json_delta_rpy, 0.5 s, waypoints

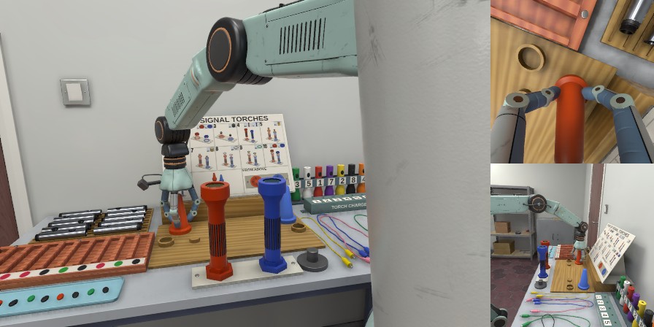R 651 129 43, 0 0 -100, 91 -42 0, 36, tips 0 -27 146, 21 12 146, -23 13 146. Base. Camera -134 303 351, 88 -43 -19, -45 -89 -3

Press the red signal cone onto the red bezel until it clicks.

{"arm": {"position": {"x": -24.4, "y": -1.7, "z": 76.3}, "grip": 0.15, "thumb": {"thumb_x": 0.0, "thumb_y": 14.1, "thumb_z": -5.6}, "index": {"index_x": -17.6, "index_y": -10.0, "index_z": -8.9}, "middle": {"middle_x": 17.3, "middle_y": -9.3, "middle_z": -8.2}}, "base": {"forward": 0.1, "left": 0.0, "turn_left": 0.0}}
